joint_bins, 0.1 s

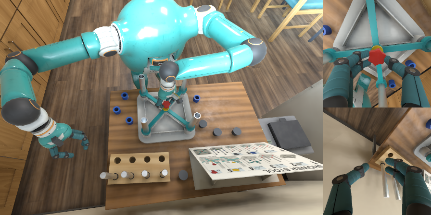R joints 3 92 47 105 97 -88 -92, 460 -477 205, 30 11 -95, -35 94 0, 36, tips 0 -27 145, 12 27 147, -12 27 147. L joints 134 32 -82 109 -78 83 34, 369 -70 145, 1 1 -100, 32 -95 -1, 28, tips 0 23 145, 12 -24 146, -12 -21 146. Torso joints 313. Base. Camera 669 -243 787, -40 20 -89, 38 92 4

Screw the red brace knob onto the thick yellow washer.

128 128 128 128 128 128 128 74 128 128 128 128 128 128 128 128 128 125 128 131 128 127 131 86 28 128 128 128 128 128 128 128 128 128 128 128 128 128
